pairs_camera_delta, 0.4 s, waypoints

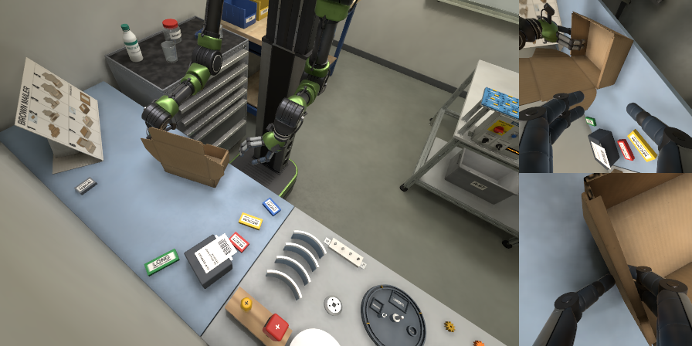R -394 -76 1035, 11 67 73, 79 39 -48, 10, tips 0 4 143, 12 30 146, -12 34 147. L -40 -62 895, -80 44 41, 59 47 66, 57, tips 0 38 145, 12 -37 146, -12 -36 146. Base. Camera 1711, 7 -57 -82

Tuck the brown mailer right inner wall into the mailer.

R: position x=-19 y=+23 z=-18 rotation rx=+0.1 ry=-0.3 rz=-0.4 grip=-2 thumb thumb_x=+0 thumb_y=+1 thumb_z=+0 index index_x=+0 index_y=+0 index_z=+0 middle middle_x=+0 middle_y=-3 middle_z=-1 | L: position x=+93 y=+60 z=-50 rotation rx=-2.3 ry=-6.1 rz=-17.0 thumb thumb_x=+0 thumb_y=+0 thumb_z=+0 index index_x=+0 index_y=+0 index_z=+0 middle middle_x=+0 middle_y=+0 middle_z=+0 | base forward=+0 left=+0 turn_left=+0.0
